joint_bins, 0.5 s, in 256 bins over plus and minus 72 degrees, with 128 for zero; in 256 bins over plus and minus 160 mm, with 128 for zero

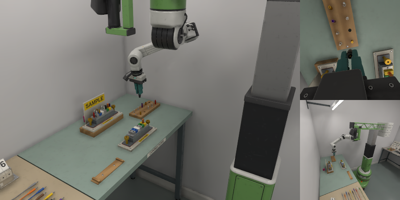R joints 85 84 -116 100 -110 69 -65, 664 -276 978, -1 -15 -99, -100 5 0, 12. Torso joints 606. Base. Camera -170 939 1614, 48 -77 -43, -85 -53 -1

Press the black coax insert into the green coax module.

125 128 127 163 118 141 164 0 128 128 128 128
